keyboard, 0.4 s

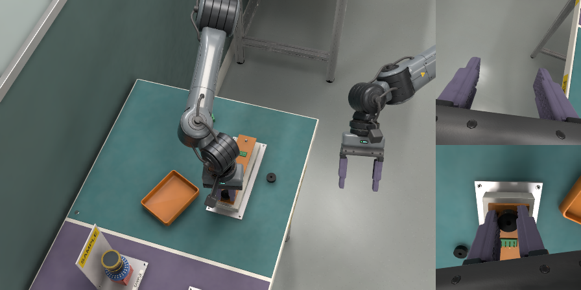R -76 1234 620, 0 100 0, -99 0 11, 24. L 248 1178 606, -11 66 -75, -99 0 14, 68. Base. Camera 1302, -7 85 53, 100 8 0

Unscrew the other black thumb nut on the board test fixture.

R> d1 q17 z10
